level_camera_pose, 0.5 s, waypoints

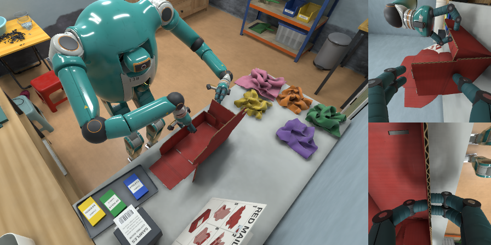R 31 816 592, 24 96 14, -72 7 69, 0, tips 0 -10 127, 12 5 129, -12 5 129. L 169 738 670, -31 -5 -95, -3 100 -4, 88, tips 0 53 146, 12 -52 146, -12 -53 147. Base. Camera 1633, 1 79 61, 100 -2 0
R508704398524596514428507569000t500500500i500500500m500500500 L542684418469495405497600496088t500500500i500500500m500500500 B500500500

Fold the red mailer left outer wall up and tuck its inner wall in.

R508707398519597518428501570000t500512494i500490496m500490495 L543686415473487405495599488089
